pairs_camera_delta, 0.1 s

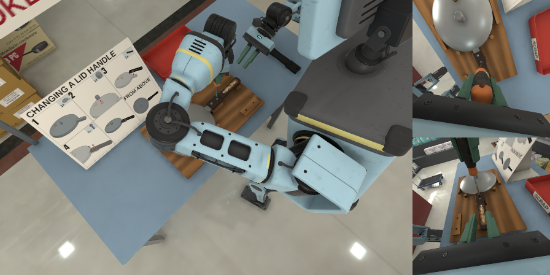R 139 -286 987, -59 75 29, -72 -65 24, 20. L 39 -212 886, 1 36 93, -15 -92 36, 33. Base. Camera 952, 0 -35 -94

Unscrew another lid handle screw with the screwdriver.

R: position x=+0 y=+0 z=+0 | L: position x=+0 y=-1 z=+0 rotation rx=+0.1 ry=+9.8 rz=+26.2 grip=-32 | base forward=+0 left=+0 turn_left=+0.0
